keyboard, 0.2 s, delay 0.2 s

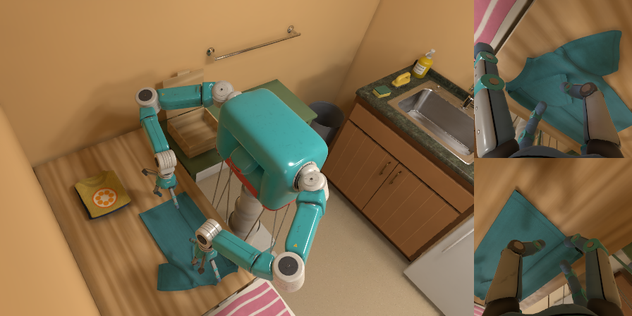R -128 1269 857, -1 100 -1, 82 1 58, 36, tips 0 -25 123, 32 0 123, 0 25 123, -97 0 107. L 54 1256 555, 0 100 -1, -80 -1 -59, 33, tips 0 23 123, 96 0 109, 0 -23 123, -94 0 110. Base. Camera 1374, 11 76 65, 99 -14 0

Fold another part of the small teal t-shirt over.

R> a17 f6 s12 x1 L> a29 f8 s13
